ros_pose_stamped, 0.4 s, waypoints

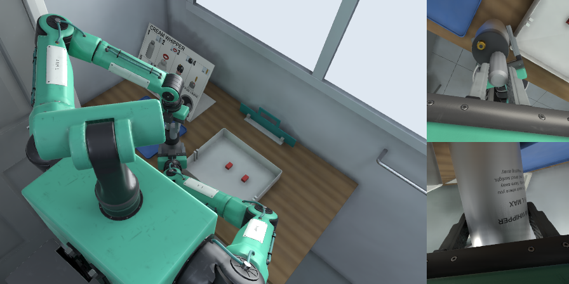R 503 291 108, 69 66 -31, -69 72 0, 79. L 492 270 259, 0 0 -100, 26 -97 0, 26. Base. Camera -99 -277 1270, 51 31 -80, 60 -79 7
right_pose: {position: {x: 0.5027, y: 0.2906, z: 0.1076}, orientation: {x: -0.301, y: 0.751, z: 0.219, w: 0.546}}
right_gripper: {position: 0.0794}
left_pose: {position: {x: 0.4923, y: 0.2698, z: 0.2593}, orientation: {x: 0.992, y: 0.129, z: 0.000, w: 0.002}}
left_gripper: {position: 0.0263}
base: {forward: 0.0000, left: 0.0000, turn_left: 0.000}

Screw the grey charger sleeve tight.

right_pose: {position: {x: 0.5022, y: 0.2899, z: 0.1078}, orientation: {x: -0.304, y: 0.751, z: 0.216, w: 0.545}}
right_gripper: {position: 0.0689}
left_pose: {position: {x: 0.4928, y: 0.2705, z: 0.2597}, orientation: {x: 0.971, y: -0.241, z: 0.000, w: 0.002}}
left_gripper: {position: 0.0003}
base: {forward: 0.0002, left: -0.0004, turn_left: -0.001}
